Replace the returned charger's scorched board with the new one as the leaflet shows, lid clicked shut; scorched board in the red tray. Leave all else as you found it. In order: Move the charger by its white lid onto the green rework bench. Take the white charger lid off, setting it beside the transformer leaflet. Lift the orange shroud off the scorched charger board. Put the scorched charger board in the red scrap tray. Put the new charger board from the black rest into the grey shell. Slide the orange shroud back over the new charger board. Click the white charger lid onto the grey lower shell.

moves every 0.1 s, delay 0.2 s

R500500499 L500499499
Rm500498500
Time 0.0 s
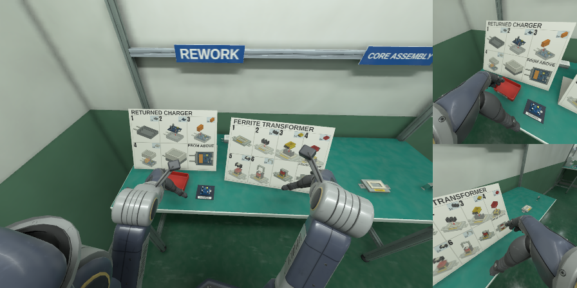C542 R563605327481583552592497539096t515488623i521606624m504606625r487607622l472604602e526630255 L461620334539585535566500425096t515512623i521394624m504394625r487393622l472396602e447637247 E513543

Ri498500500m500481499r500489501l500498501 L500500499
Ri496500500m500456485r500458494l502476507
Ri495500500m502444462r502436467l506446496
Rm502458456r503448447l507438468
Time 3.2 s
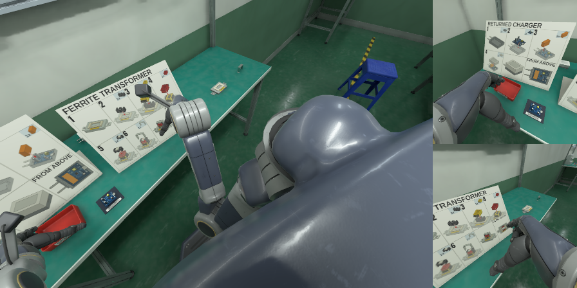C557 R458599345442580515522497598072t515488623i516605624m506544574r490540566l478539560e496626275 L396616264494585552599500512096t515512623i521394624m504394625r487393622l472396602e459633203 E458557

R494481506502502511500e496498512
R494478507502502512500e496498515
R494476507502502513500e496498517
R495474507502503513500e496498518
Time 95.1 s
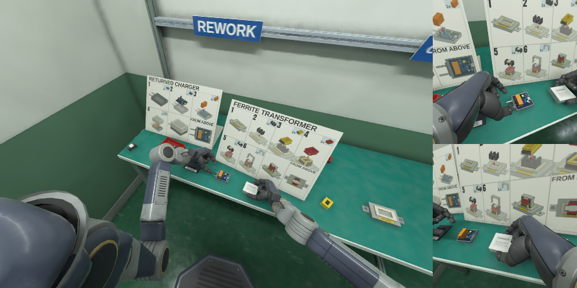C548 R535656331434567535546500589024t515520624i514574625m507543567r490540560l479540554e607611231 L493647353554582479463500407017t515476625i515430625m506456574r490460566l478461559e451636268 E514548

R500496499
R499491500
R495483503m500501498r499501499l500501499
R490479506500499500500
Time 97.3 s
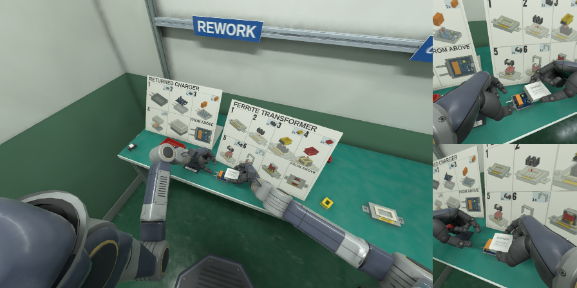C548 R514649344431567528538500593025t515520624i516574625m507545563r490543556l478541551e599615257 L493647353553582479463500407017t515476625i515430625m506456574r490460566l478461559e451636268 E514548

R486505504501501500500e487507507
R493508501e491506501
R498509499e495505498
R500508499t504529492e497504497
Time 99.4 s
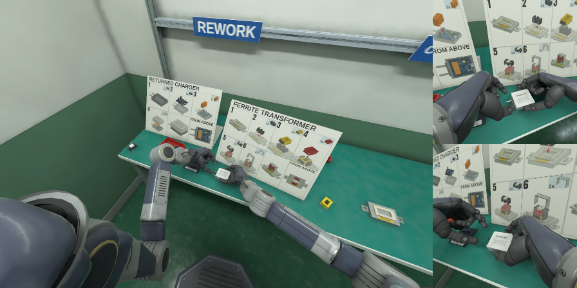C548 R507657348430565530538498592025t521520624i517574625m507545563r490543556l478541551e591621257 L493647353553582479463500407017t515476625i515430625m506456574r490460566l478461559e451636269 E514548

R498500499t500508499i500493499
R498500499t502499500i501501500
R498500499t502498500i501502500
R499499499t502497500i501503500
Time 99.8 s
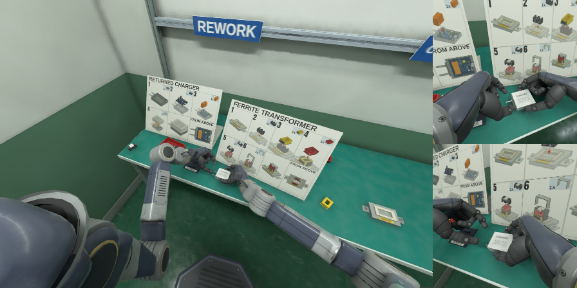C548 R506656347431566530539499592026t520519624i517575626m507545563r490543556l478541551e591620257 L493647353553582479463500407017t515476625i515430625m506456574r490460566l478461559e451636268 E514548

R500497499t500496500i500503500 L498498499
R500494499t497491500i499508500m500499505r500498504l500499502 L496495500
R502489499t495493500i498506500m500499506r500499503l500498505e506492507 L490489503
R505483497i498504500m500500506r500498507l500499504 L485484505
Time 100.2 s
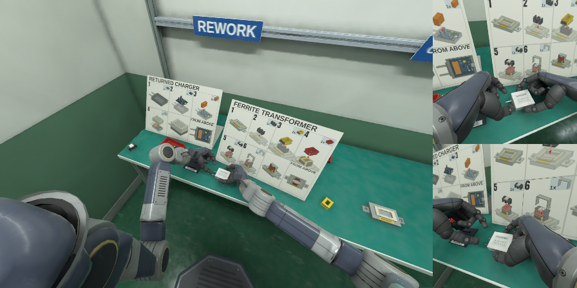C548 R506655347431566530539499592034t521514624i518580626m507545564r490543557l478541552e592620257 L492646353554582479463500407017t515476625i515430625m506456574r490460566l478461559e452635269 E514548

R511479494t497499500m500500506r500500504 L486484505
R518476491t498500500m500499505r500500504l501500502 L490488504
R523475489r500500502 L495493501
R524477488m500500502r500500502l500500502e525479493 L498498499
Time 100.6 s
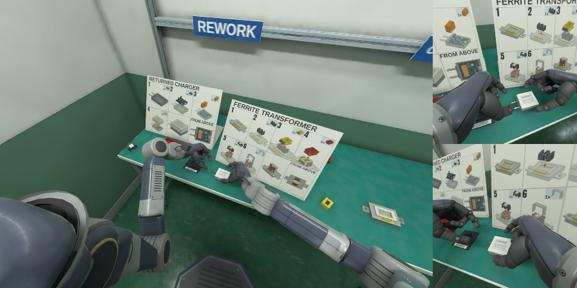C548 R510648345431566530539499592040t516509624i516584626m507544571r490541562l478540556e598615257 L487641355554582479463500407017t516476625i515430625m506456574r490460566l478461559e452635274 E514548

R519483491l500500502
R512489494r500500502
R505494497r500499501
Rr500499501
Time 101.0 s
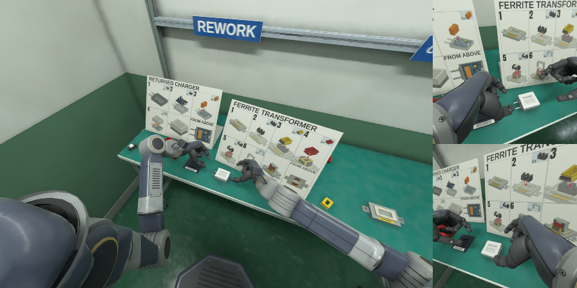C548 R519639341431566530539499592040t515509624i516584626m507544574r490541565l478540558e606608254 L486640355554582479463500407017t516476625i515430625m506456574r490460566l478461559e451635274 E514548

Rl500499501
hold
hold
Rl501500500
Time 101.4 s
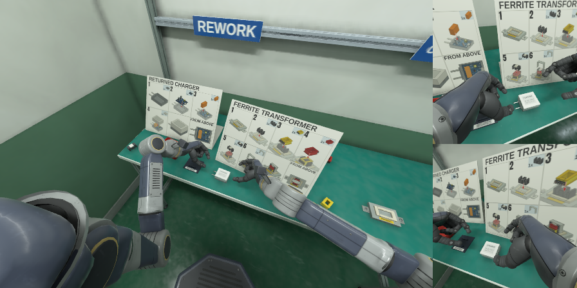C548 R520638341431566530539499592040t515509624i516584626m507544574r490540566l478539559e607608254 L486640355554582479463500407017t516476625i515430625m506456574r490460566l478461559e452635274 E514548

hold
hold
hold
hold
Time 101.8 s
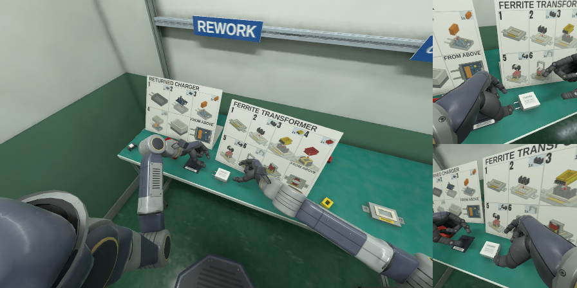C548 R520638341431566530539499592040t515509624i516584626m507544574r490540566l479539559e607608254 L486640355554582479463500407017t516476625i515430625m506456574r490460566l478461559e452635274 E514548

hold
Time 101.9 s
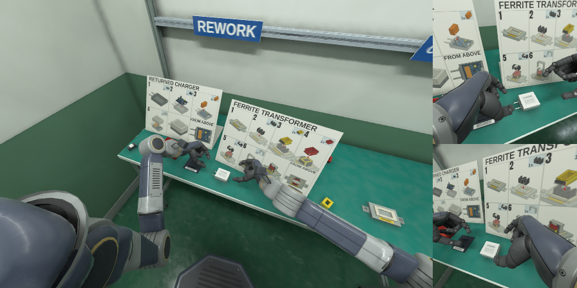C548 R520638341431566530539499592040t515509624i516584626m507544574r490540566l479539559e607608254 L486640355554582479463500407017t516476625i515430625m506456574r490460566l478461559e452635274 E514548

hold
hold
hold
hold
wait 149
done
